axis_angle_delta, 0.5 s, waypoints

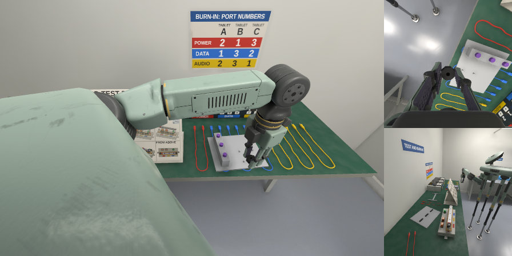R 543 184 148, 2 2 -100, 26 97 2, 29. Base. Head 52 41. Camera 208 66 535, 47 59 -66, 78 -62 0

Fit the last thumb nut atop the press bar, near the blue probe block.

position: -2.0 -1.2 1.1; rotation: -0.04 0.04 1.00 10.7; gripper: 0.1
base: 0.0 0.0 0.0
